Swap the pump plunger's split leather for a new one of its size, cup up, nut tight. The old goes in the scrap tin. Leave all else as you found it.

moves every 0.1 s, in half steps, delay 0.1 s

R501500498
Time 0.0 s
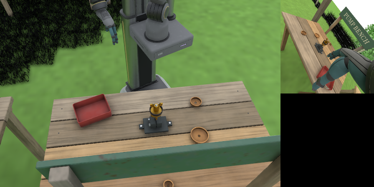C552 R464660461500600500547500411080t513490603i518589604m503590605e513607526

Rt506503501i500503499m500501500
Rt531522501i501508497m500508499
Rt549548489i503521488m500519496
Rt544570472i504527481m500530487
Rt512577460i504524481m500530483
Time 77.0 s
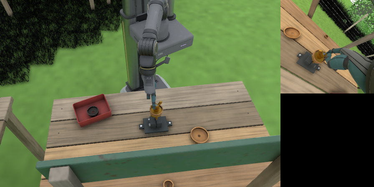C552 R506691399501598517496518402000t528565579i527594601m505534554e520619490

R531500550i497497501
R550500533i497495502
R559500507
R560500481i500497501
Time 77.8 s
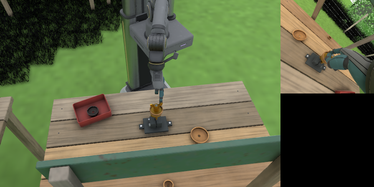C552 R515691403501598518495518402000t528565579i522590602m505534554e523616494

R453502463i502501500
R440500485i502503499
R442500506i501504499
R451500525i500505499
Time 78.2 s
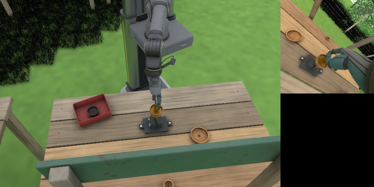C552 R511692396501598518496518402000t528565579i525587603m505534554e522620488

R466500532i499505499
R480500535
R489500529i498501500
Ri497498501
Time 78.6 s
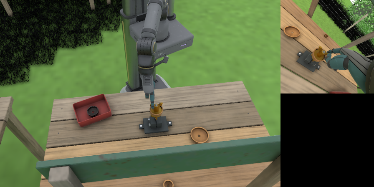C552 R505692400501599517496517402000t528565579i527596601m505534554e519618491

R499500512500500500500i496497501
Ri497495501
Ri497495502
hold
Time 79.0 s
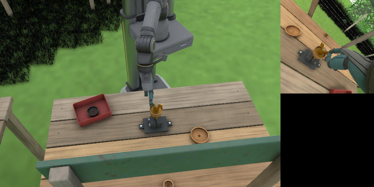C552 R504691402501599517496517402000t528565579i524597600m505534554e519617493

Ri499497501
R502500508i500495502
R505500513i500494502
R507500517i500495502
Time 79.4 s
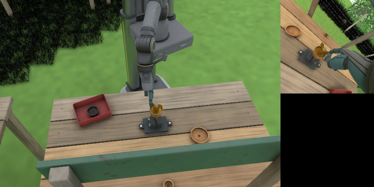C552 R504692402501599517496517402000t528565579i523596600m505534554e519617493

R510500521i500494502
R512500521i501494502
R515500520i501492503
R518500520i501490504
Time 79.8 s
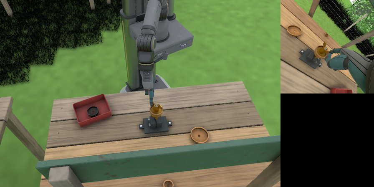C552 R505692404501599517495517402000t528565579i523597600m505534554e519616495

R521500519i502489505
R523500516i502488505
R526500515i502487505
R530500513i503488505
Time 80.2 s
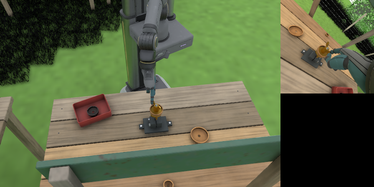C552 R506691406501599517494517402000t528565579i521599599m505534554e520615497

R532502510i505487505
R528502509
Ri509486506
Ri510485506
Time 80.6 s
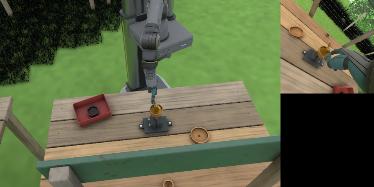C552 R508691406501599517493517402000t528565579i516599599m505534554e521614498

Ri511484506
Ri511481506
Ri512481506
Ri511480506
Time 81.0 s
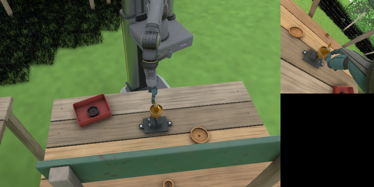C552 R508691407501599517492517402000t528565579i517598600m505534554e521614498

R519502508i511480506
R512502508i511479505
R501502506i511478505
R492502504i511478505
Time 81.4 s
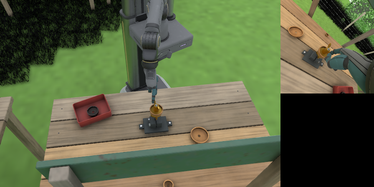C552 R508691406501599516492516402000t528565579i520595601m505534554e521614498

R489498502i510479505
R489490502i508479504
R490478500
R493458503i504483503
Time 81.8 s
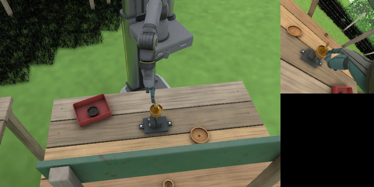C552 R505691405501599517493517402000t528565579i528590603m505534554e520615497

R497438505i502486502
R498422510i498503500
R497418522i495514498
R501420540i494514497
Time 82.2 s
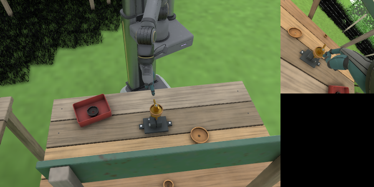C552 R504683406501599517495517402000t528565580i531574606m505534554e519614498

R503428556i496512497
R504446561i497508498
R503462558
R503478538
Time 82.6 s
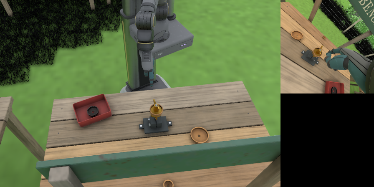C552 R504672413501599517496517402000t528565580i525590603m505534554e519610507

R502490521
hold
hold
hold
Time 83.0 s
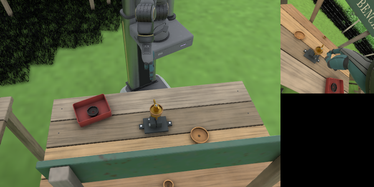C552 R505669418501599517496517402000t528565580i524593602m505534554e518609512

hold
Rt500494507i499499500m500499504
Rt497472522i496498501m500502523
Rt492447527i495497502m499525546
Rt488438519i495497502m499545546
Rt488452506m499553529
